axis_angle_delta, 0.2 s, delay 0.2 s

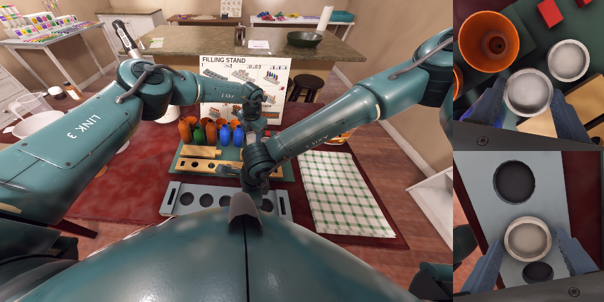R 301 -41 51, -1 1 -100, 100 0 -1, 64. L 578 -64 67, 15 -16 -98, -71 -71 1, 54. Base. Head 5 50. Camera 107 7 514, 64 6 -76, 9 -100 0

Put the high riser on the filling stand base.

right position: 2.8 -4.1 3.0; rotation: 0.01 -0.02 1.00 3.2; gripper: 6.1
left position: -0.8 1.3 7.8; rotation: 0.00 -0.09 -1.00 1.0; gripper: 5.2
base: 0.0 0.0 0.0
